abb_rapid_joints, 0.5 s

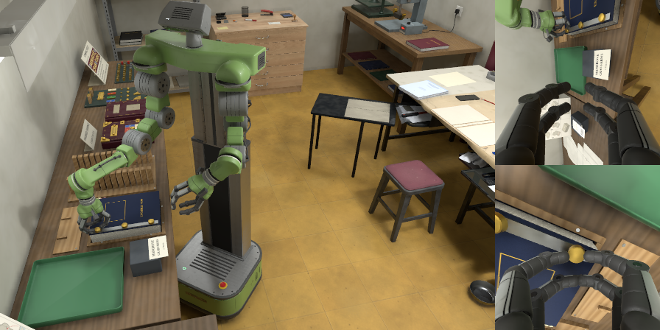R joints 1 -5 68 34 39 -121 65, 537 -216 49, -1 -4 -100, 91 -42 1, 18, tips 19 -18 131, 18 16 131, -18 6 128, -18 -5 127. L joints 26 -36 81 84 102 -137 -1, 472 185 278, 46 -59 -67, -41 52 -75, 20, tips 18 18 147, 18 -18 146, -18 -18 146, -18 18 147. Torso joints 757. Base. Camera 1285 895 1208, -72 -38 -58, -46 89 -1
T_ROB_R: MoveAbsJ [1.0,-5.0,67.7,34.5,38.9,-120.9,65.2], vmax, fine, tool0;
T_ROB_R: g_MoveTo 18.1;
T_ROB_R: Set_thumb [18.8,-17.8,130.8];
T_ROB_R: Set_index [18.4,16.2,131.5];
T_ROB_R: Set_middle [-18.4,6.2,127.8];
T_ROB_R: Set_ring [-18.4,-4.8,127.4];
T_ROB_L: MoveAbsJ [26.2,-36.1,81.3,83.8,102.0,-137.3,-0.9], vmax, fine, tool0;
T_ROB_L: g_MoveTo 20.1;
T_ROB_L: Set_thumb [18.4,17.9,146.6];
T_ROB_L: Set_index [18.4,-18.2,146.4];
T_ROB_L: Set_middle [-18.4,-18.2,146.4];
T_ROB_L: Set_ring [-18.4,17.6,146.8];
Set_torso [757.1];
Set_base [0.0,0.0,0.0];

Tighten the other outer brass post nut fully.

T_ROB_R: MoveAbsJ [0.2,-7.1,77.4,22.2,39.2,-117.4,126.2], vmax, fine, tool0;
T_ROB_R: g_MoveTo 2.9;
T_ROB_R: Set_thumb [18.0,-7.6,125.6];
T_ROB_R: Set_index [18.4,-2.2,120.5];
T_ROB_R: Set_middle [-18.4,-2.3,122.3];
T_ROB_R: Set_ring [-18.4,3.8,122.4];
T_ROB_L: MoveAbsJ [26.2,-36.0,81.3,83.6,101.9,-137.3,-0.8], vmax, fine, tool0;
T_ROB_L: g_MoveTo 19.6;
T_ROB_L: Set_thumb [18.4,17.9,146.7];
T_ROB_L: Set_index [18.4,-17.6,147.0];
T_ROB_L: Set_middle [-18.4,-17.6,147.0];
T_ROB_L: Set_ring [-18.4,17.7,147.0];
Set_base [-0.1,-0.1,0.0];
